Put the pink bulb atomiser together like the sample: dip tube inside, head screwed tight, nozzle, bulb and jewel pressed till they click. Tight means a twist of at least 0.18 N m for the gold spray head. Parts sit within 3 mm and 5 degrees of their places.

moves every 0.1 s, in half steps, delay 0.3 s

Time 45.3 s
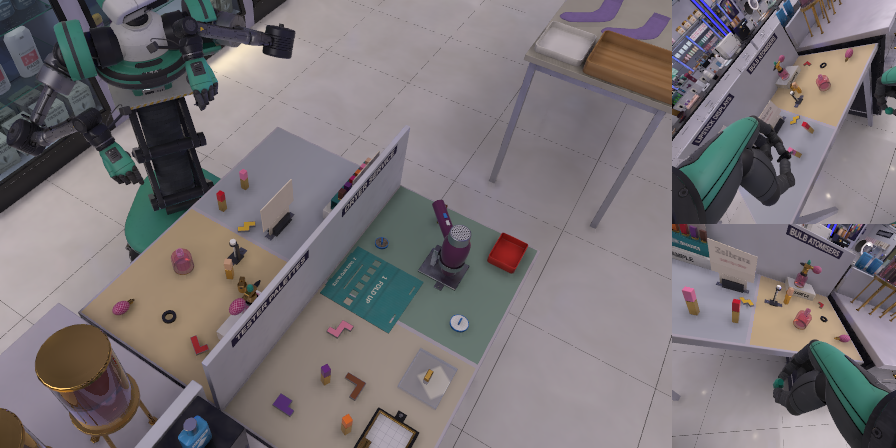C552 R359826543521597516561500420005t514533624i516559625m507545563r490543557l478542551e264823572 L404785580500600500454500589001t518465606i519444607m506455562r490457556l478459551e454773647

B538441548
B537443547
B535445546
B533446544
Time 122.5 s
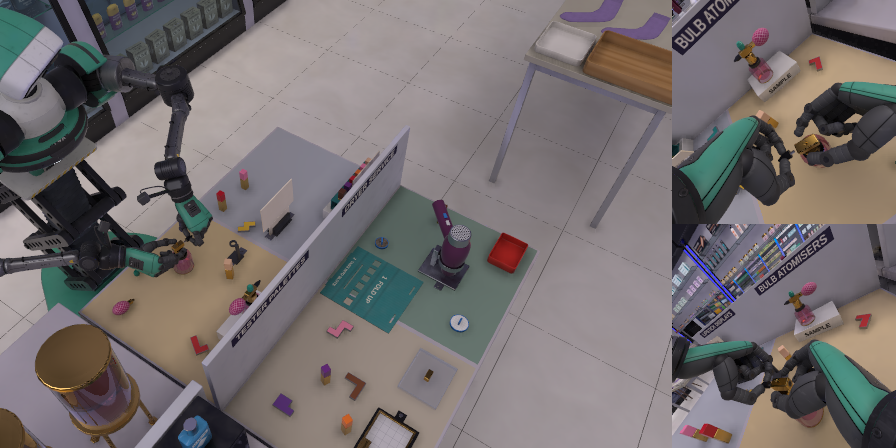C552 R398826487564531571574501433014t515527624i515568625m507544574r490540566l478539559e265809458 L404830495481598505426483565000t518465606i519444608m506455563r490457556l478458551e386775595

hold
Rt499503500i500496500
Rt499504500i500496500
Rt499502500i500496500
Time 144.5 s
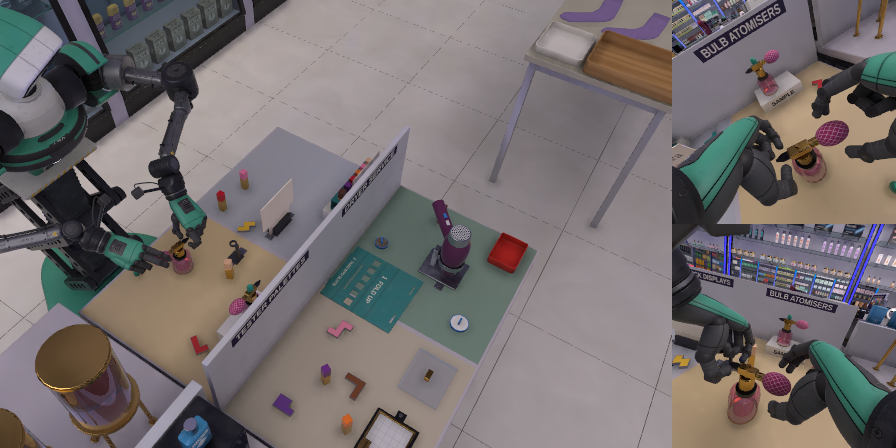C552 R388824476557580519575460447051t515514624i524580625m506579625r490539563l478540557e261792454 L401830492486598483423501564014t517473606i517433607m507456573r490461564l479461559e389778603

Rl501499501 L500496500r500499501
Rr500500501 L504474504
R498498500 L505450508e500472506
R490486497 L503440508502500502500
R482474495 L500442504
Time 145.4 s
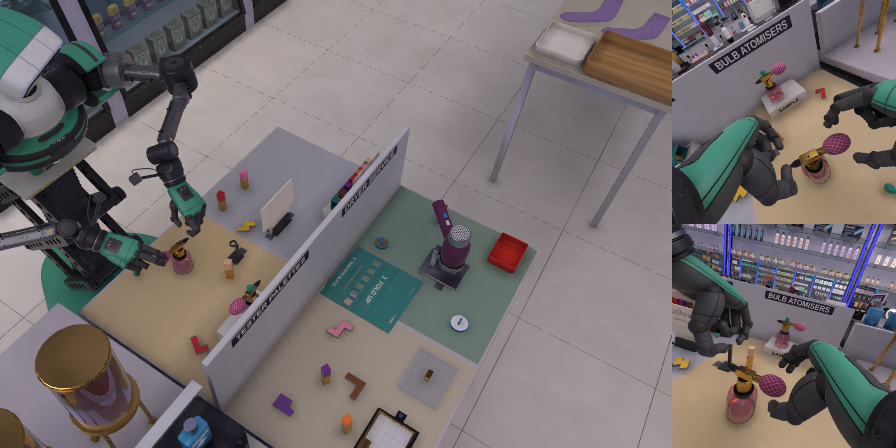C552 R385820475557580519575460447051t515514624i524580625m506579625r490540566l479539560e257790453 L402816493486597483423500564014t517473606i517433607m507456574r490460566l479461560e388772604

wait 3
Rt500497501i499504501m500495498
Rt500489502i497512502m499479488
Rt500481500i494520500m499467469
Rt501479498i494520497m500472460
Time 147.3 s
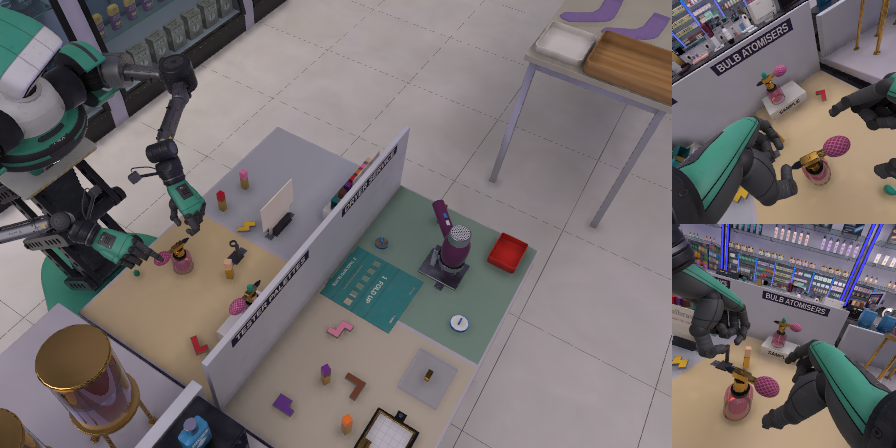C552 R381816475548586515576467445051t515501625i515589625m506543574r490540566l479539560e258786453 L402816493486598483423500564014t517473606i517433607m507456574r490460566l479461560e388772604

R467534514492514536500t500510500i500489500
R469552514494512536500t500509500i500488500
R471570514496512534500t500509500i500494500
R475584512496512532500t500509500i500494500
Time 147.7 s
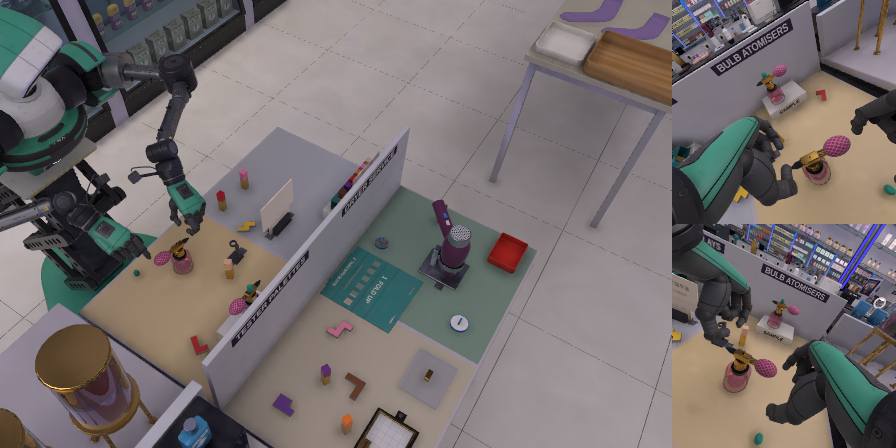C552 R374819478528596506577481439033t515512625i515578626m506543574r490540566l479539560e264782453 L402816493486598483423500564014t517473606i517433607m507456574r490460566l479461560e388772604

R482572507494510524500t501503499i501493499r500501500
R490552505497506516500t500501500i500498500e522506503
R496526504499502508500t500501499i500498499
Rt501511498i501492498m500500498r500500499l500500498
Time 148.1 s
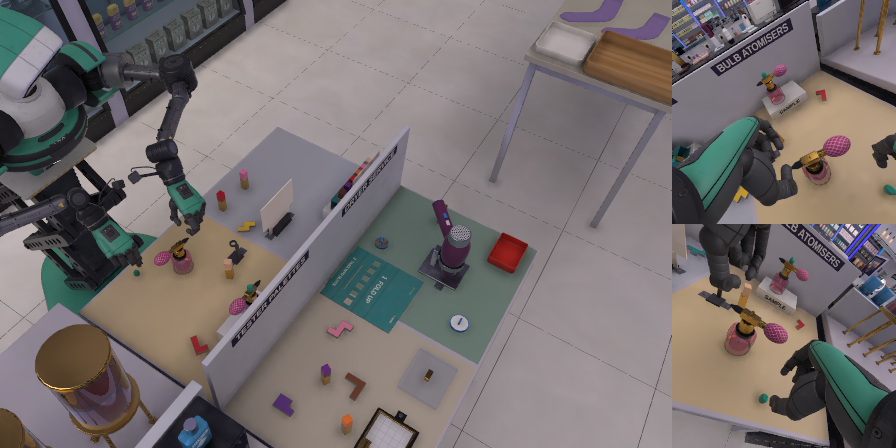C552 R367836480504600502574498433018t515523625i515569626m506543574r490540566l479539560e272785454 L402816493486598483423500564014t517473606i517433607m507456574r490460566l479461560e388772604

Rt500503500i500501500m500501500r499500500l500501500
Rt500504499i500497499m500500499l500500499
R500500500t499497501i499505501m500500501r500500501l500500501
hold
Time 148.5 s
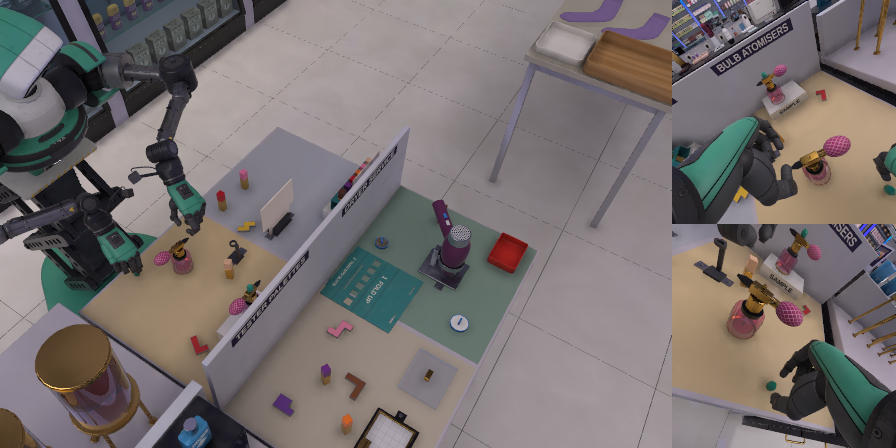C552 R366840481499600501573501431008t516530623i516562624m506544573r490540565l479539559e274785455 L402816493486598483423500564014t517473606i517433607m507456574r490460566l479461560e388772604

hold
R500504500
R500510500
R500512502
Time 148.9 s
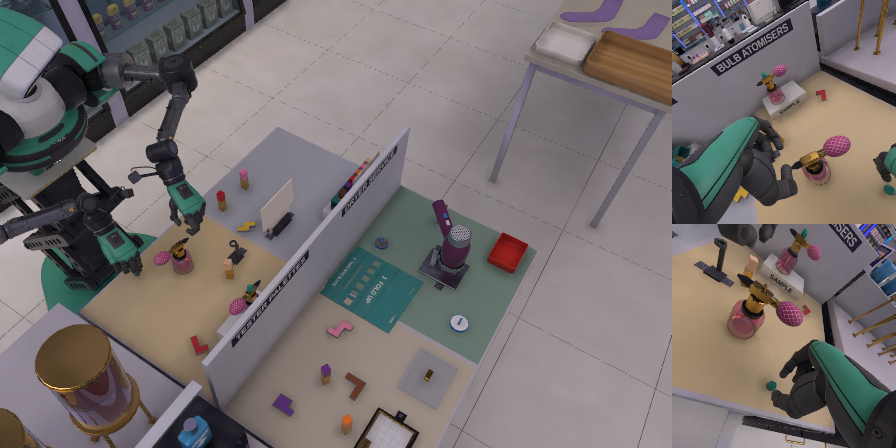C552 R366841481499600501573501431013t515527624i515566625m506544574r490540566l479539560e273785455 L402816493486598483423500564014t517473606i517433607m507456574r490460566l479461560e388772604

R500510502
R498510500
R498512500
R500512500
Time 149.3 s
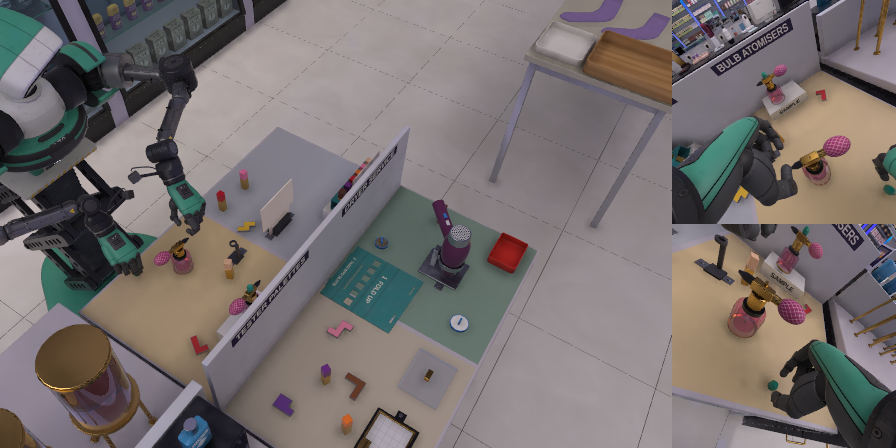C552 R366843481499600501573501431014t515527624i515566625m506544574r490540566l479539560e274786455 L402816493486598483423500564014t517473606i517433607m507456574r490460566l479461560e388772604

R500510500
R500510500
R500510502
R500510502
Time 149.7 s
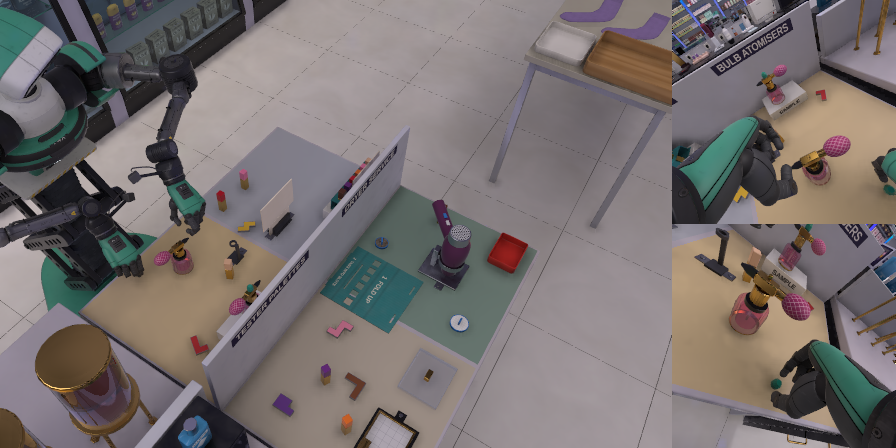C552 R366845481499600501573501431014t515527624i515566625m506544574r490540566l479539560e274787455 L402816493486598483423500564014t517473606i517433607m507456574r490460566l479461560e388772604

R498512500
R498510500
R500498500
Ri500502500
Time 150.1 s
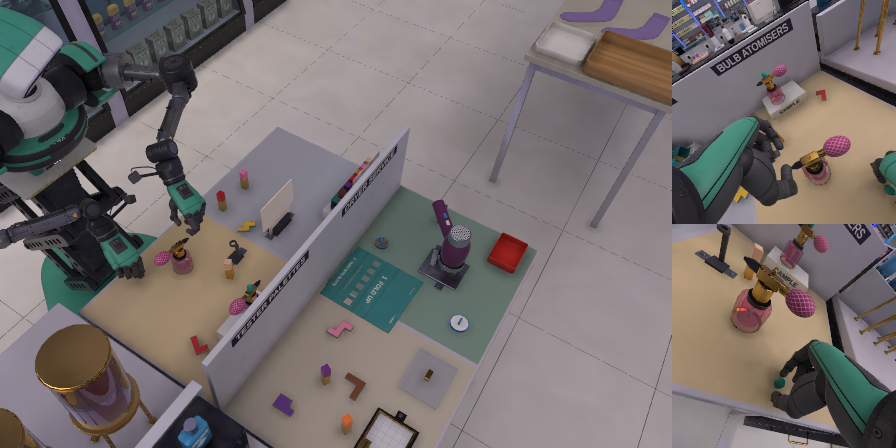C552 R366847481500600501573501431014t515527624i515566625m506544574r490540566l479539560e274788455 L402816493486598483423500564014t517473606i517433607m507456574r490460566l479461560e388772604

R500500500
Ri500501500
hold
hold
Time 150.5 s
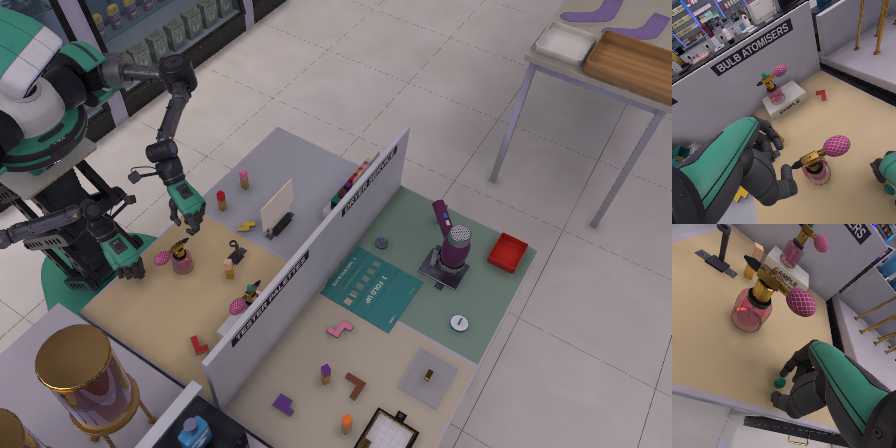C552 R366848481500600501573501431014t515526624i515567625m506544574r490540566l479539560e274788455 L402817493486598483423500564014t517473606i517433607m507456574r490460566l479461560e388772604

R500498498t500503500i499498500
Rt500505500i500496500
Rt500505500i500496500
R500498500t500504500i500496500
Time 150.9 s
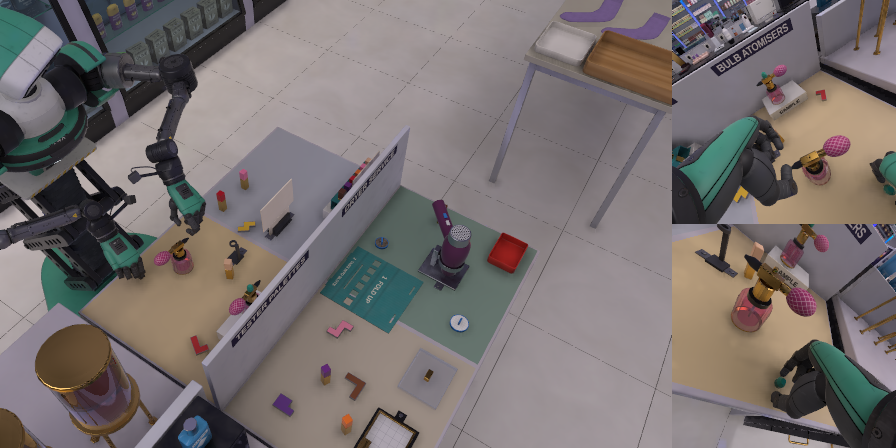C552 R366847481499600501573501431013t515528624i515567625m506544574r490540566l479539560e274788455 L402816493486598483423500564014t517473606i517433607m507456574r490460566l479461560e388772604

Rt500504500i500496500
R500498500t500504500i500496500
Rt500504500i501495500
Rt500503499i500496499
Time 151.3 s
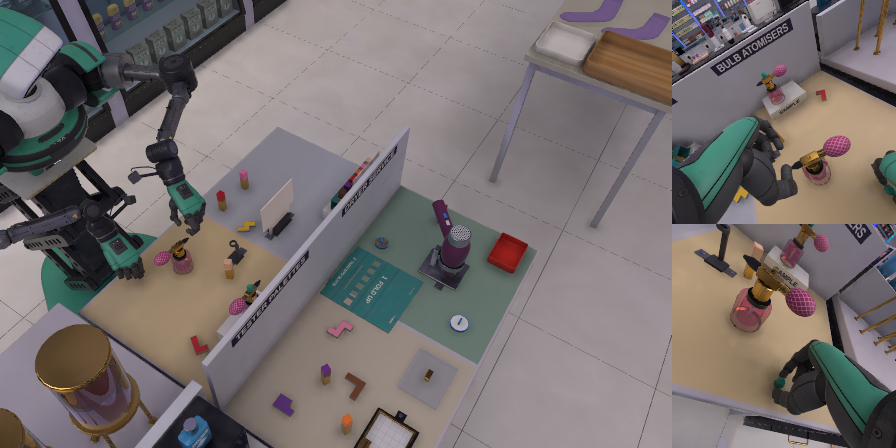C552 R366847481499600501573501431006t515533624i515563625m506544574r490540566l479539560e274788455 L402816493486598483423500564014t517473606i517433607m507456574r490460566l479461560e388772604

Rt501509497i502490497m500500498r500500498l500500498
Rt501516494i502485494m500500497r500500497l501500497
R500496500t502517494i503485494m500500497r500500497 L500500504
R500476500t501517494i503484494m500500497r500500497l501501497 L502500526502504498500
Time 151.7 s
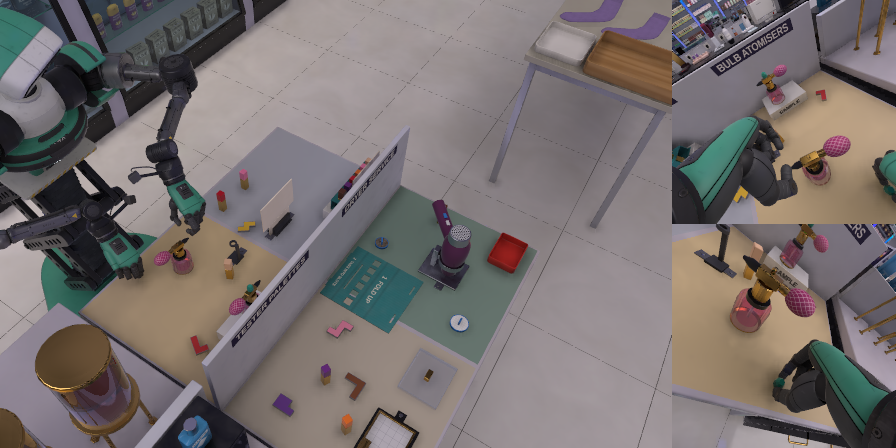C552 R366847481500600501573501431003t515534624i516560625m506544573r490540565l479539559e274788455 L402816493486598483423500564014t517473606i517433607m507456574r490460566l479461560e388772604

R500454502500498500500m500500497r500500497 L504500554504510496500
R504434504500496500500m500500497r500500497l500500498 L507500581504514494500
R508422505498492500500m500500497r500500497l500500498 L510500597506516494500
R514418505500490500500e506466500 L511502605506516494500e498500596
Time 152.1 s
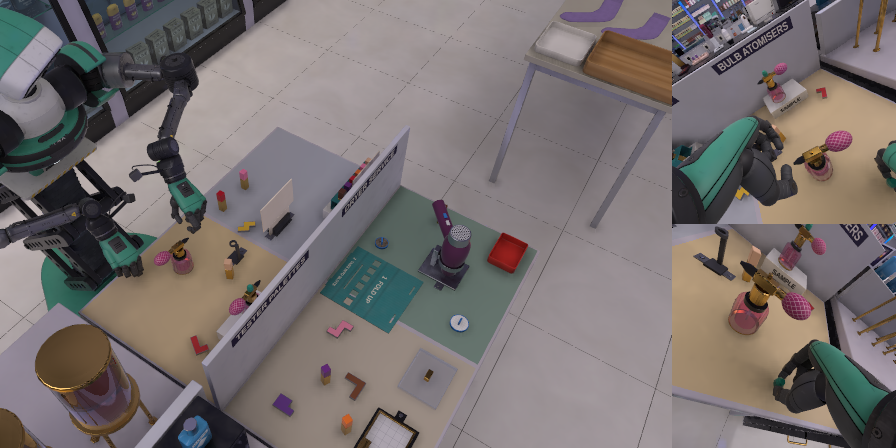C552 R366841480499600501573501432002t515535624i516560625m506544569r490540561l479540555e273786455 L403817501487598485426500568014t517473606i517433607m507456574r490460566l479461560e389772609

R520420503500490500500t502516494m500500497r500501497l500501498e514464503 L511502605506514494500e490500598
R528422506500490500500 L511502605506514496500e486508597
R536426508500488500500m500500497l500501498 L511502605506514496500e478508597
R547436511500486502500m500501498r499501499 L511502605506514494500
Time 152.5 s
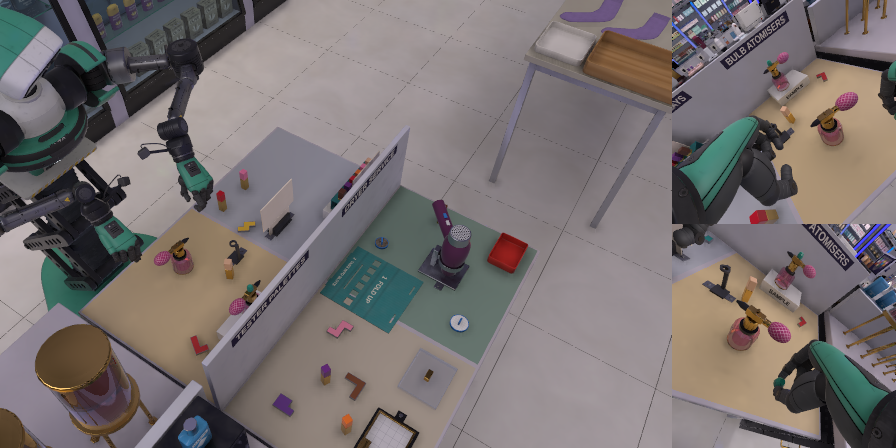C552 R370823481500600500578500437002t515535624i516560625m507544566r490541558l479540553e275780455 L406817524491599491434501575014t517473606i517433607m507456574r490460566l479461560e389773630

R559446512500484500500 L511502605506514494500
R569470515500482500500 L509504607506514494500
R575486515498482498500m500500499r500501499l500501499 L511502605506516494500
R571510515498482498500 L511502601506516494500
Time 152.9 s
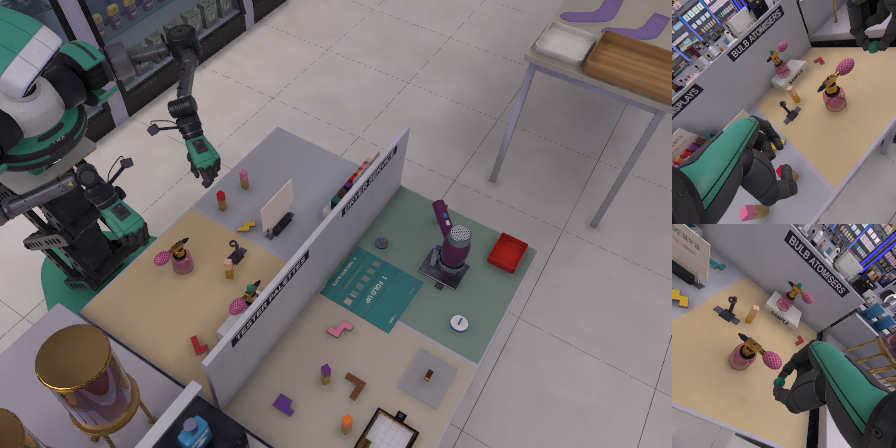C552 R381810484499600500585501447002t515535624i516560625m507545563r490542557l478541551e283774458 L408818547494600495442501582014t517473606i517433607m507456574r490460566l479461560e383775651

R559526512500484498500 L510502597506516494500
R542532509500488498500 L505502574504512496500
R524526504500492498500 L503500548502508496500
R510516501 L502500524
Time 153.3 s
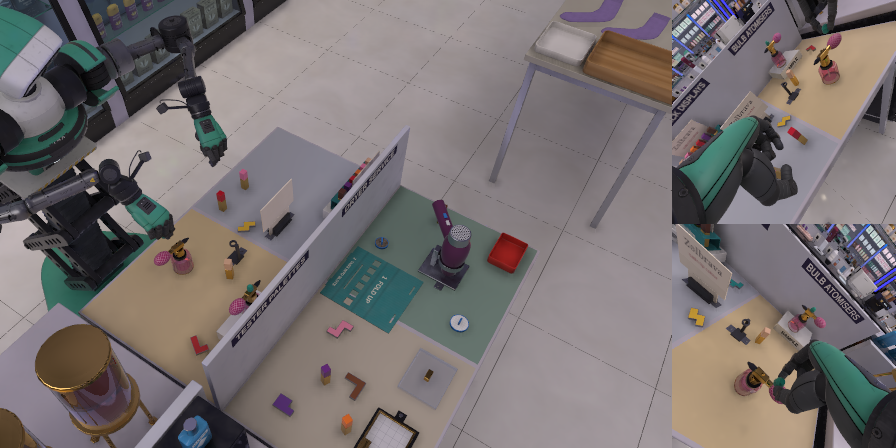C552 R395812487499600500590501457002t515535624i516560625m507545563r490542556l478542551e294775463 L410818567499600499451500587014t517473606i517433607m507456574r490460566l479461560e372779668

R502506500
hold
hold
hold
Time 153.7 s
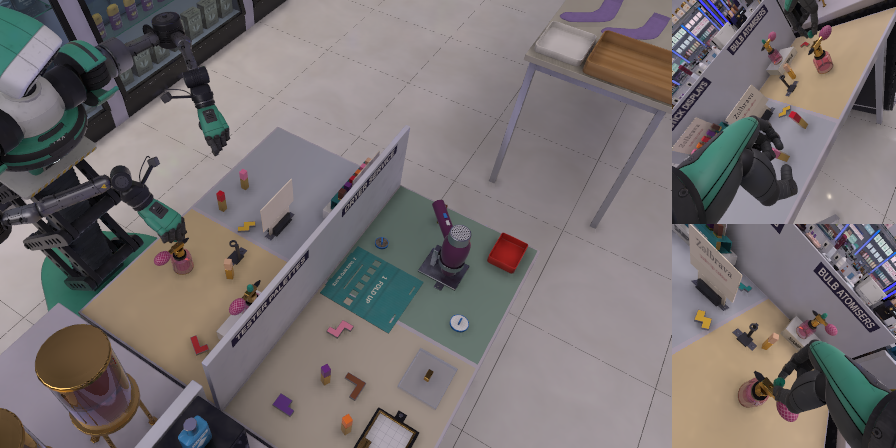C552 R398815487500600500592500460002t515535624i516560625m507545563r490542556l478542551e296777465 L411818573500600500454500589014t517473606i517433607m507456574r490460566l479461560e367780673

R498504500
R498510500
R498512500
R498510502
R500510502
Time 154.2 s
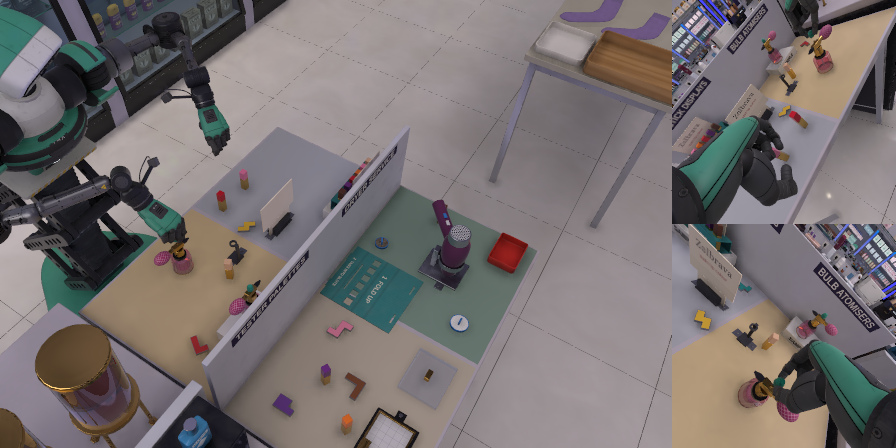C552 R398817487500600500592500460002t515535624i516560625m507545563r490542556l478542551e296777464 L411818573500600500454500589014t517473606i517433607m507456574r490460566l479461560e367780673

R500512500t503516495r500501500
R500512500
R498510500
R498510500
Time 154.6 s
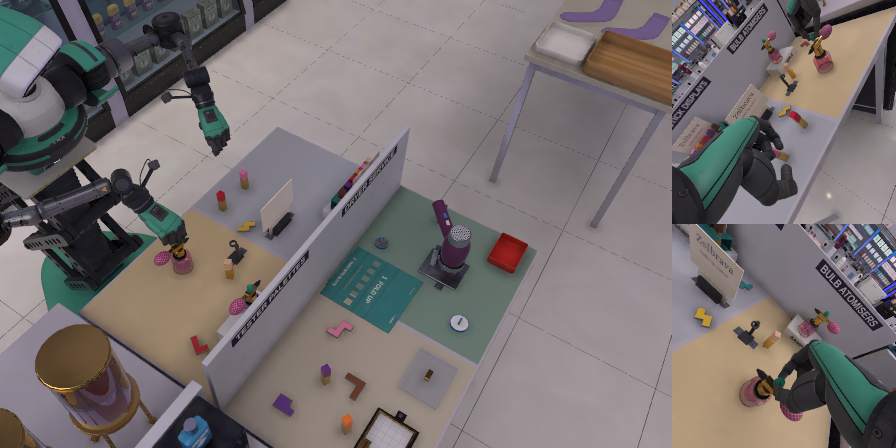C552 R398819488500600500592500460002t516535624i516560625m507545563r490543556l478542551e296779464 L411818573500600500454500589014t517473606i517433607m507456574r490460566l479461560e368780673

R500510500
R500498500
hold
hold
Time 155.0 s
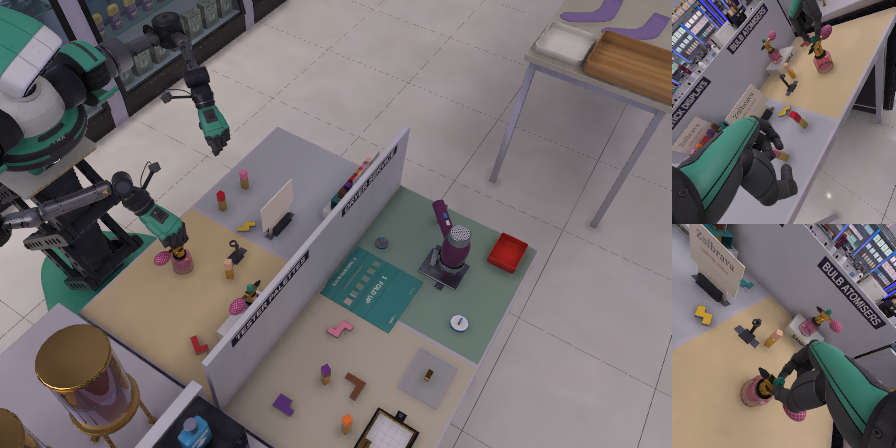C552 R398820488500600500592500460002t517535624i516560625m507545563r490543556l478542551e296779464 L411818573500600500454500589014t517473606i517433607m507456574r490460566l479461560e368780673

hold
hold
hold
Rt501512496i502487496
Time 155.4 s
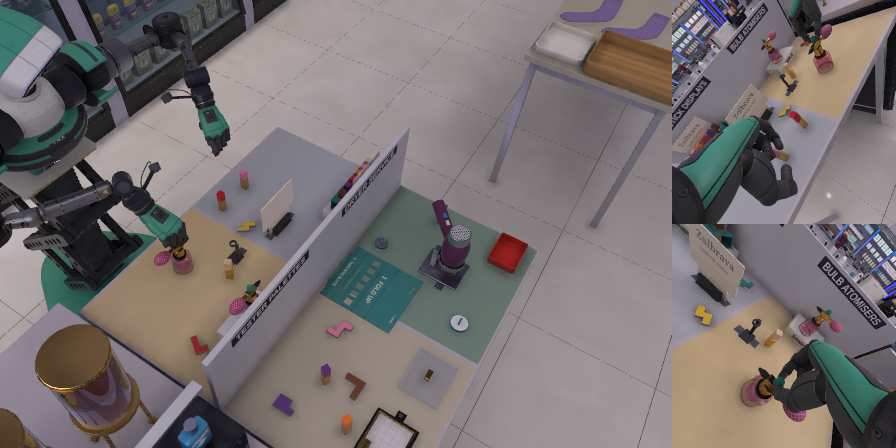C552 R398820488500600500592500460002t517535624i516560625m507545563r490543556l478542551e296779464 L411818573500600500454500589014t517473606i517433607m507456574r490460566l479461560e368780673

Rt500504499i500496499
Rt500499500i500501500
Rt500499500i500501500
Rt500498500i500502500
Rt500498500i500502500
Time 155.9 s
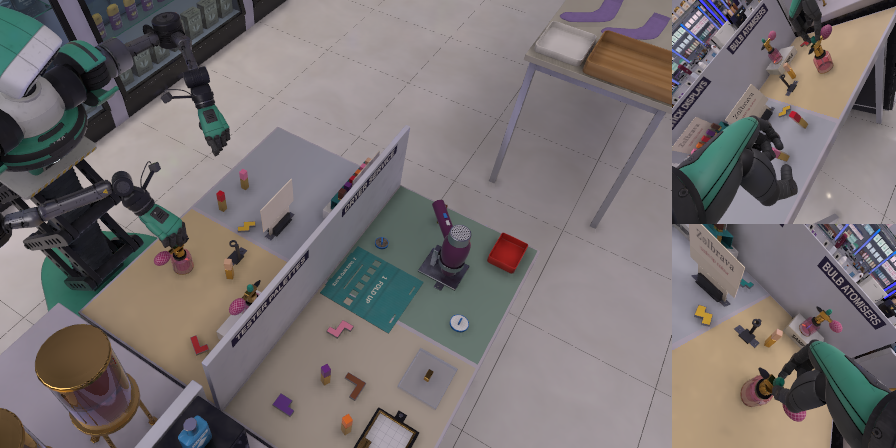C552 R398820488500600500592500460004t517534624i516561625m507545563r490543556l478542551e296779464 L411818573500600500454500589014t517473606i517433607m507456574r490460566l479461560e368780673

Rt500493500i500505500m500500502r500499501l500499501
Rt499492500i499506500m500499506r500500503
Rm500498507r500499504l501498505
Rm500499507r500497505l501499503
Rm500500502r500498506l501499506
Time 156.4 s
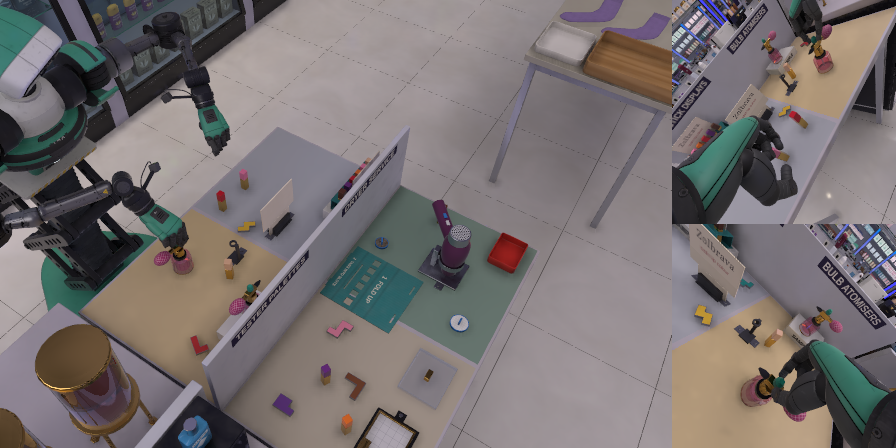C552 R398820488500600500592500460013t516527624i516567626m507544565r490542557l478541551e296779464 L411818573500600500454500589014t517473606i517433607m507456574r490460566l479461560e368780673

Rm500500502
Rm500500502r500501503l500499504
Rr500500502
R500498500m500500502
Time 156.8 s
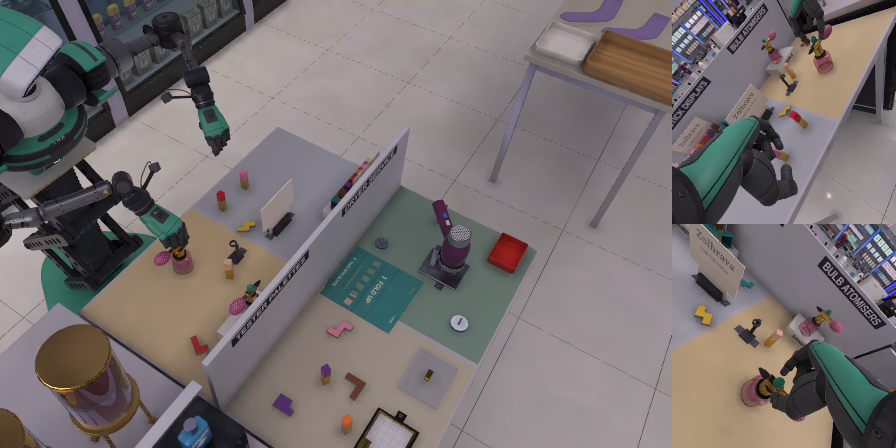C552 R398820488500600500592500460017t516525624i515569626m507543570r490540563l479540557e296779464 L411818573500600500454500589014t517473606i517433607m507456574r490460566l479461560e368780673

R500486500m499501502
R496474502
R484476507
R471484512
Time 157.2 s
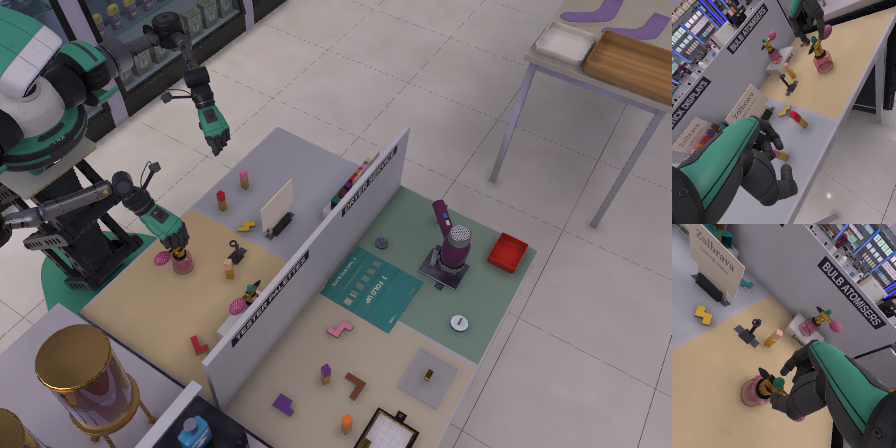C552 R398818488500600500592500460017t516524624i515569626m506543574r490540566l478539559e296779464 L411818573500600500454500589014t517473606i517433607m507456574r490460566l479461560e368780673

R473492512
R481500509
R492508503
R498512502
